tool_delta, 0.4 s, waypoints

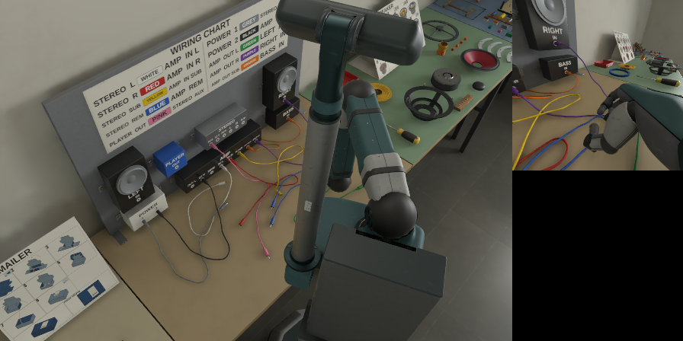R 215 1268 1065, -51 78 36, 51 -7 86, 12, tips 18 28 106, 17 66 108, 7 43 74. Base. Camera 1326, 0 77 64, 100 0 0

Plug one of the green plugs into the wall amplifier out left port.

R546408519517480457498t500501500i500498500m499500500 B500500500
